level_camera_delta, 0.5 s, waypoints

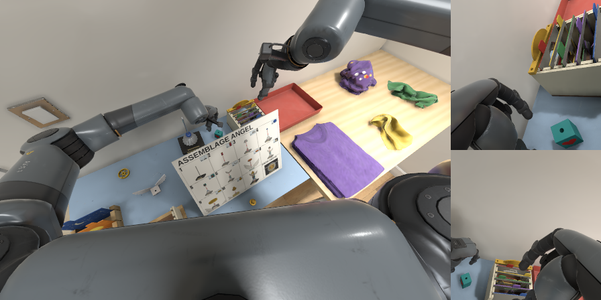R 101 309 381, -16 99 -3, -13 1 99, 25, tips 17 18 123, 26 74 125, 6 44 75, -13 40 66. L -67 575 459, -4 100 3, -26 1 -97, 28, tips 17 -16 124, 26 -76 125, 6 -44 74, -13 -40 67. Base. Head -7 61. Camera 683, 0 88 48, 100 0 0

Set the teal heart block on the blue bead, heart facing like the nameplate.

R500500500500500500501t500500500i500500500m500500499r500500500 L496530497501500502499t500500500i500500500m500500500r500500499 B500500500
